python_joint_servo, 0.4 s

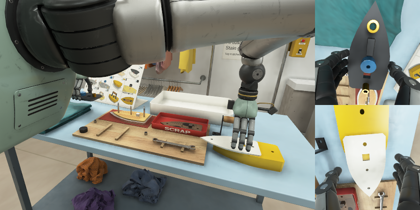R joints 115 67 -132 87 -74 11 -71, 491 -519 80, -3 0 -100, -100 1 3, 120, tips 0 -70 145, 23 68 147, 0 68 147, -23 68 147. L joints 110 31 -125 81 -69 22 -42, 606 251 116, -4 -2 -100, 100 -1 -4, 89, tips 0 56 145, 23 -47 146, 0 -51 146, -23 -52 147. Torso joints 708. Base. Camera -168 -405 417, 89 28 -35, 31 -95 3
right.servo_j([2.009, 1.163, -2.299, 1.526, -1.284, 0.187, -1.234])
right.gripper.move(0.120)
right.move_thumb(0.000, -0.070, 0.145)
right.move_index(0.023, 0.068, 0.147)
right.move_middle(0.000, 0.068, 0.147)
right.move_ring(-0.023, 0.068, 0.147)
left.servo_j([1.916, 0.540, -2.179, 1.421, -1.199, 0.389, -0.726])
left.gripper.move(0.089)
left.move_thumb(0.000, 0.056, 0.145)
left.move_index(0.023, -0.047, 0.146)
left.move_middle(0.000, -0.051, 0.146)
left.move_ring(-0.023, -0.052, 0.147)
torso.move(0.708)
base.move(0.000, 0.000, 0.000)

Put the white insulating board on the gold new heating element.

right.servo_j([1.938, 1.159, -2.297, 1.514, -1.212, 0.167, -1.228])
right.gripper.move(0.106)
right.move_thumb(0.000, -0.064, 0.146)
right.move_index(0.023, 0.063, 0.148)
right.move_middle(0.000, 0.062, 0.147)
right.move_ring(-0.023, 0.062, 0.147)
left.servo_j([1.922, 0.542, -2.177, 1.426, -1.203, 0.390, -0.724])
left.gripper.move(0.074)
left.move_thumb(0.000, 0.014, 0.141)
left.move_index(0.023, -0.025, 0.144)
left.move_middle(0.000, -0.030, 0.145)
left.move_ring(-0.023, -0.034, 0.146)
